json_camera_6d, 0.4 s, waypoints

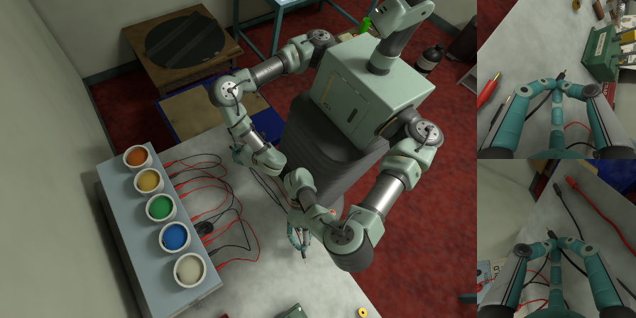R -10 -33 1080, -54 -19 82, 42 79 45, 2, tips 0 -8 146, 9 4 146, -8 4 146. L 220 303 898, 11 97 23, 13 22 -97, 2, tips 0 8 145, 9 -3 146, -9 -3 146. Base. Camera 1788, 2 -48 -88
{"right": {"position": [-0.010, -0.033, 1.080], "rotation": [0.733, -0.589, 0.342, 0.421, 0.786, 0.452], "gripper": 0.002, "thumb": [0.000, -0.008, 0.146], "index": [0.009, 0.004, 0.146], "middle": [-0.008, 0.004, 0.146]}, "left": {"position": [0.220, 0.303, 0.898], "rotation": [0.986, -0.131, 0.099, 0.126, 0.218, -0.968], "gripper": 0.002, "thumb": [0.000, 0.008, 0.145], "index": [0.009, -0.003, 0.146], "middle": [-0.009, -0.003, 0.146]}, "base": [0.000, 0.000, 0.000]}

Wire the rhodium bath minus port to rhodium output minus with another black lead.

{"right": {"position": [-0.051, -0.065, 1.026], "rotation": [0.355, -0.812, 0.463, 0.556, 0.582, 0.594], "gripper": 0.000, "thumb": [0.000, -0.006, 0.145], "index": [0.003, 0.002, 0.143], "middle": [-0.004, 0.002, 0.143]}, "left": {"position": [0.150, 0.226, 0.889], "rotation": [0.972, 0.222, -0.073, -0.111, 0.165, -0.980], "gripper": 0.000, "thumb": [0.000, 0.006, 0.145], "index": [0.003, -0.001, 0.144], "middle": [-0.003, -0.002, 0.143]}, "base": [0.000, 0.000, 0.000]}
